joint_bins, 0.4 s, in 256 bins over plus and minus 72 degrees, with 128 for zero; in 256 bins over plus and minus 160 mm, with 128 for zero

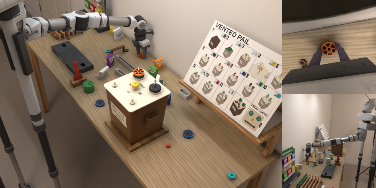R joints 4 76 96 32 94 71 164, 900 -243 13, 7 -3 -100, -35 -94 0, 48. Torso joints 682. Base. Camera -542 -1044 1117, 66 37 -65, 49 -87 1

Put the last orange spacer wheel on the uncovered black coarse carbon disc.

124 131 128 136 128 131 124 106 128 128 128 128
